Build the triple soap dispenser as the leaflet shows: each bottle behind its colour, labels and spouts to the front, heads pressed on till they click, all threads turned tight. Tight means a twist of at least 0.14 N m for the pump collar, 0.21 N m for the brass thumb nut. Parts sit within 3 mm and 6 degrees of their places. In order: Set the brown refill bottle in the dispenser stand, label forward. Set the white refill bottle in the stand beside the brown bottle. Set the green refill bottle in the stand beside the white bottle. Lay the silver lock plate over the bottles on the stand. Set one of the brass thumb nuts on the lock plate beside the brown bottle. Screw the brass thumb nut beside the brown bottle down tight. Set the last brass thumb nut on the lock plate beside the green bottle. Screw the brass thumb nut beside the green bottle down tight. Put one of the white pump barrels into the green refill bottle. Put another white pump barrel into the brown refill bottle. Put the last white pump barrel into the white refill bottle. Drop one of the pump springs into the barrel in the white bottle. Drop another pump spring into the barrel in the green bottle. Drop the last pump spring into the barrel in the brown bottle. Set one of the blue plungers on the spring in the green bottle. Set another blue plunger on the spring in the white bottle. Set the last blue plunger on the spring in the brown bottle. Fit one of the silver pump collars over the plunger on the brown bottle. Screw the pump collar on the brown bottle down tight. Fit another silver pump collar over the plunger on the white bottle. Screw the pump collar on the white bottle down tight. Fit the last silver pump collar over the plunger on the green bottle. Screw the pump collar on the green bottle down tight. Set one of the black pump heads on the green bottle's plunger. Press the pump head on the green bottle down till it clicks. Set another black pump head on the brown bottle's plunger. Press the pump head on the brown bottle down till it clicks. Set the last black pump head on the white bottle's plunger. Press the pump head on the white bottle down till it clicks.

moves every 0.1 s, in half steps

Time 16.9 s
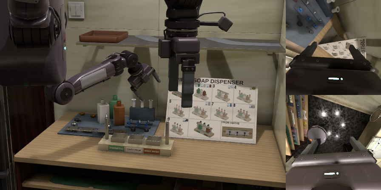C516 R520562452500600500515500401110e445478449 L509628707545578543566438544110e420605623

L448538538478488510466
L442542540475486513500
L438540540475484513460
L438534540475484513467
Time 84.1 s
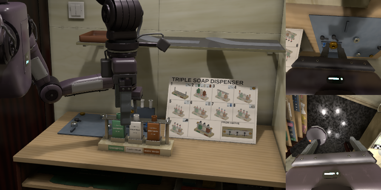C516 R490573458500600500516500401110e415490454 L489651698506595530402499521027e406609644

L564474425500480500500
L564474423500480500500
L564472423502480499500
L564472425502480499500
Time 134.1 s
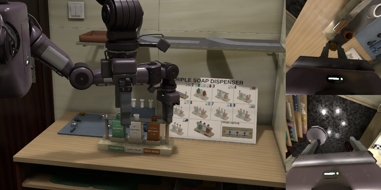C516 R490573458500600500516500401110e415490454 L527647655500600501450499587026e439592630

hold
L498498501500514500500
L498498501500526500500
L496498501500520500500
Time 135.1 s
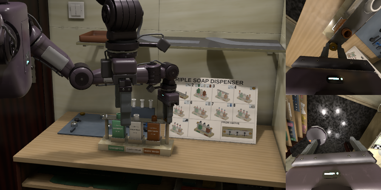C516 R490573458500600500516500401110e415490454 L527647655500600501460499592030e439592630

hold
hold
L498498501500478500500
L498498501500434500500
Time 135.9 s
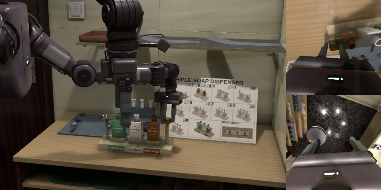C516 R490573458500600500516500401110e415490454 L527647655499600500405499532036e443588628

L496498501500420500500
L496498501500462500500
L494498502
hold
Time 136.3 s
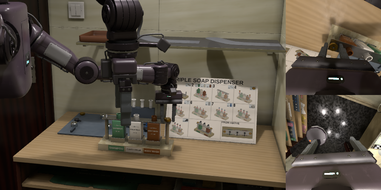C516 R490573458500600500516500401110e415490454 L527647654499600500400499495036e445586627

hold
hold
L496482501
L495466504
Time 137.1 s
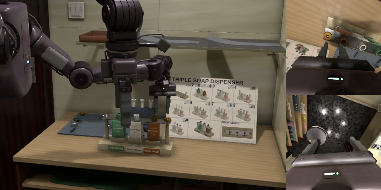C516 R490573458500600500516500401110e415490454 L520640663502600504400502498036e439591633

L433516573507506495500
L430520577507504495500
L430524577507504495500
L430526577509506497503
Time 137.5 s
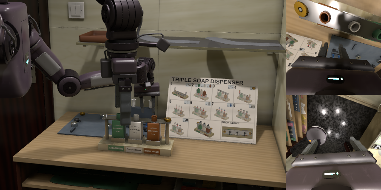C516 R490573458500600500516500401110e415490454 L505645680506599509400506502036e426601639

L430526577509508497500
L429524575509508497500
L429524575508508497500
L428522576506510498504
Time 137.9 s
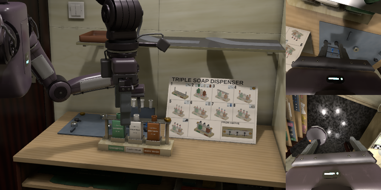C516 R490573458500600500516500401110e415490454 L491650694509599514401508508036e414607640

L428522576506512498500
L428522576506514500505
L429520573506514500500
L429520573506514500500
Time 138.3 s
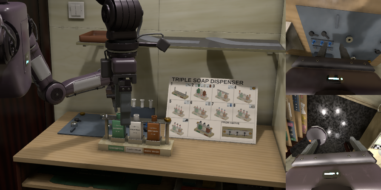C516 R490573458500600500516500401110e415490454 L473656713512598518402508520041e408610639

L427522574507514502500
L428520576507512502500
L428520576506512500500
L427520574506514500500
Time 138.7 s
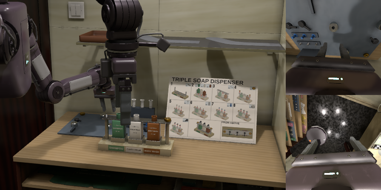C516 R490573458500600500516500401110e415490454 L457661730513597521405506531041e406610640

L429520573506514500500
L429518573508514499500
L427518574509512501500
L429520573507512502500
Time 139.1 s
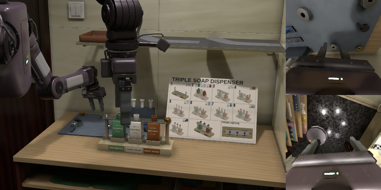C516 R490573458500600500516500401110e415490454 L443665744515596524408504540041e405609646

L429520575507512502500
L429520573507512502500
L432518570506512500500
L438516563506512500500
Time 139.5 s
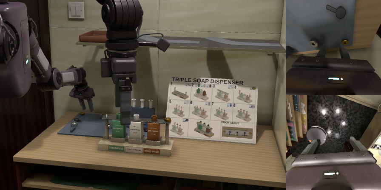C516 R490573458500600500516500401110e415490454 L426670763517595527413502550041e401603658

L450510548506508500500
L463506533504506501500
L482502515
L495498504
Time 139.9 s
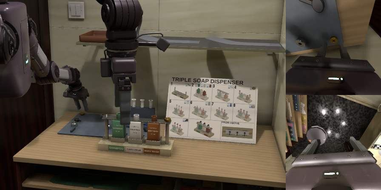C516 R490573458500600500516500401110e415490454 L419672769518594529415500553041e398597666

L499498498
hold
hold
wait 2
L499498496
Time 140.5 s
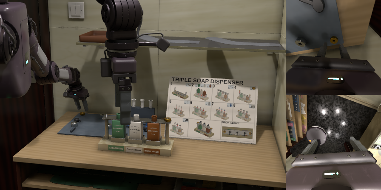C516 R490573458500600500516500401110e415490454 L419672769518594529415500553041e398597666

hold
hold
hold
L497510499
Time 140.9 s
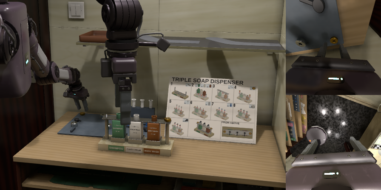C516 R490573458500600500516500401110e415490454 L419673769518594529415500553041e398598666

L497524499
L497528499
L498524501
L497512499
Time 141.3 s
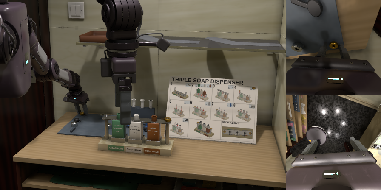C516 R490573458500600500516500401110e415490454 L419679769518594529415500553041e397595669

L497500499
hold
L499498498502500499482
hold
L497498497500500500500
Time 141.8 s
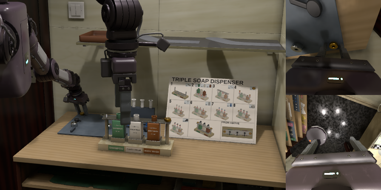C516 R490573458500600500516500401110e415490454 L419679769518594529415500553041e397595669

hold
L499498498
hold
hold
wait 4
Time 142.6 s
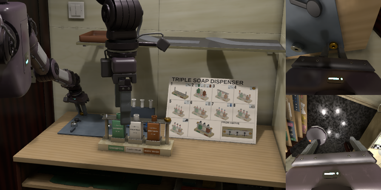C516 R490573458500600500516500401110e415490454 L419679769518594529415500553027e397595669

L500498500
hold
L499498498
hold
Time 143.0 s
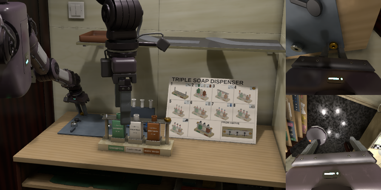C516 R490573458500600500516500401110e415490454 L419679769518594529415500553027e397595669

L499496496
L504482492500498500500
L512466485500496500500
L528462466500492500500
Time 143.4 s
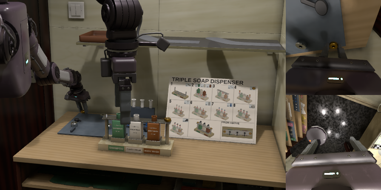C516 R490573458500600500516500401110e415490454 L421674767517594530414500551027e398598665

L546464445498486501500
L559472429498484501500
L567480422498482501500
L569484421498480501500
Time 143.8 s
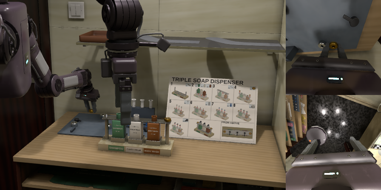C516 R490573458500600500516500401110e415490454 L436669751513594530408500539027e403607650

L568486424500480500500
L568488424500480500500
L567490422498482501500
L569488421500482500500
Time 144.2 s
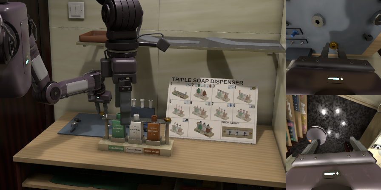C516 R490573458500600500516500401110e415490454 L451666734508594532403500525027e403611640

L569488421500480500500
L568488424500480500500
L568488424500480500500
L568488424500482500500
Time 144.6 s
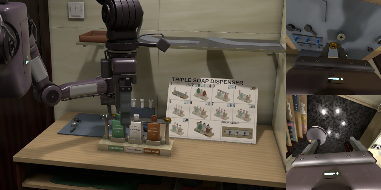C516 R490573458500600500516500401110e415490454 L468664716503594533400499509027e404612638

L566486425500482500500
L565486427500482500500
L561488433500482500500
L547490447502486499500
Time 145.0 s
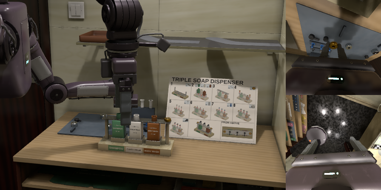C516 R490573458500600500516500401110e415490454 L481661702498594534400499497027e411609640

L531492463502492499500
L515496482
hold
hold
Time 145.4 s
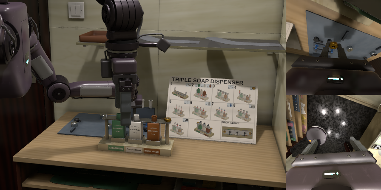C516 R490573458500600500516500401110e415490454 L485661697497594535400500493027e415607640

hold
hold
hold
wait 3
R496494501 L498496501e511492496
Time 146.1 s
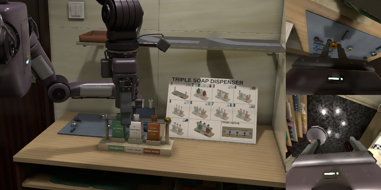C516 R490573458500600500516500401110e415490454 L485661697497594535400500493027e415608639

R496482501e507484502 L498484501e511480496
R498468501e507468502 L498468501e508466497
R497454499e508458504 L496454501e505456502
R496446499e507454506 L496446501e503454508
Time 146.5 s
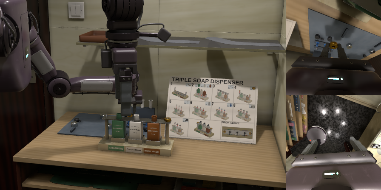C516 R490567458499600500516500401110e415484454 L485654698497594535400499493027e415601639

R496450501e506456504 L496450501e505456507
R497458503e507460502 L496460501500498500500e506458500
R499460503e507460502 L497460499e506458498
R498462501e507460502 L499460498e506458498
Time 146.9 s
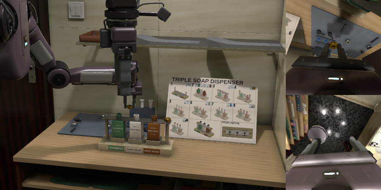C516 R490556458500600500516500401110e415474454 L485644697497594535400500493027e415592640

R496462499e507462502 L498462501e505460496
R496470499e508466497 L496472501e505462492
R496486501e509480497 L496486501e505476490
hold
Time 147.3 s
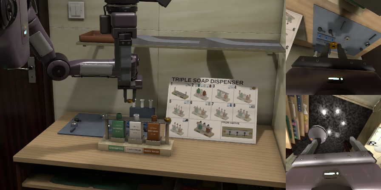C516 R490551458500600500516500401110e415467453 L485638698497594535400500492027e415585639

hold
hold
L498496501
hold
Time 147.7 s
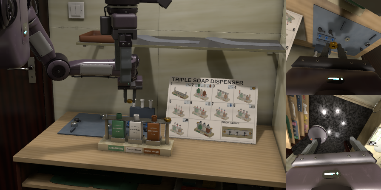C516 R490551458500600500516500401110e415468453 L485638698497594535400499493027e415585639

B494495501
B484486501
B473475501
R486498486 B465468501
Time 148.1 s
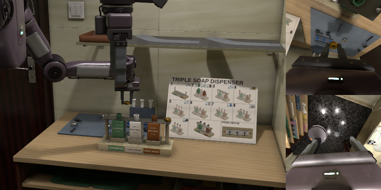C516 R486551454499600499516499401110e409468447 L480640693496594534400499492027e409585633

B461464501
B462465501
B466469501
L507506508498500501500 B475477501
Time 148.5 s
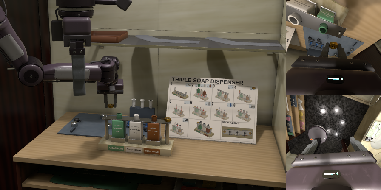C516 R470551432500600501516501401110e396468429 L464637672497594535400500492027e395585615

B487487501
hold
hold
hold
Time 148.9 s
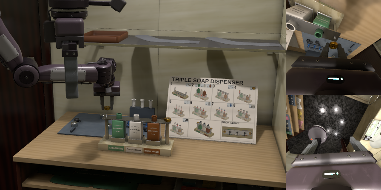C516 R469551431499600500517500401110e394467426 L462639670497594534400499492027e393584611

hold
hold
hold
hold
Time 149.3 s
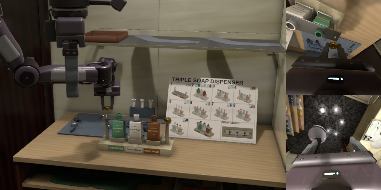C516 R468551430500600500516500401110e393468425 L462638670497594534400500492027e392585611

hold
hold
hold
L493510498
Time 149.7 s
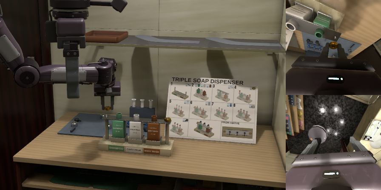C516 R469551431499600500517500401110e394468426 L462638670497594534400499492027e393585611

L489518493
L492516495
L495512498499502498500
L500510500499516498500
